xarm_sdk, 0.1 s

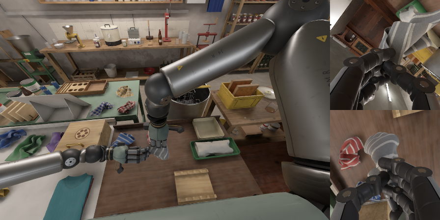R 377 -10 309, 0 0 -100, -99 17 0, 0, tips 0 -2 142, 23 0 144, 0 11 148, -23 -1 144. L 363 61 242, -1 -98 -18, 79 11 -60, 0, tips 0 7 145, 23 6 144, 0 -8 149, -23 2 145. Base. Camera 134 -7 776, 68 -8 -73, -11 -99 0
right.set_servo_cartesian([377.4, -10.2, 308.7, 179.9, 0.1, -99.9])
right.set_gripper_position(0)
right.move_thumb(0.0, -2.1, 142.2)
right.move_index(23.0, -0.1, 143.8)
right.move_middle(0.0, 10.6, 148.2)
right.move_ring(-23.0, -0.6, 143.9)
left.set_servo_cartesian([362.6, 60.6, 241.8, -106.7, 50.8, 166.5])
left.set_gripper_position(0)
left.move_thumb(0.0, 6.8, 144.8)
left.move_index(23.0, 5.5, 143.8)
left.move_middle(0.0, -7.7, 149.3)
left.move_ring(-23.0, 2.3, 145.1)
base.move(0.0, 0.0, 0.0)

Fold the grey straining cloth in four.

right.set_servo_cartesian([377.5, -10.3, 308.8, 179.9, 0.1, -99.9])
right.move_thumb(0.0, 3.1, 139.4)
right.move_index(23.0, -0.5, 143.5)
right.move_middle(0.0, -1.1, 143.3)
right.move_ring(-23.0, -0.4, 144.0)
left.set_servo_cartesian([364.4, 68.7, 252.8, -110.5, 52.9, 162.6])
left.move_thumb(0.0, -3.0, 140.1)
left.move_index(23.0, 4.7, 144.1)
left.move_middle(0.0, 5.0, 144.2)
left.move_ring(-23.0, 4.0, 144.2)
base.move(0.2, -0.1, 0.0)
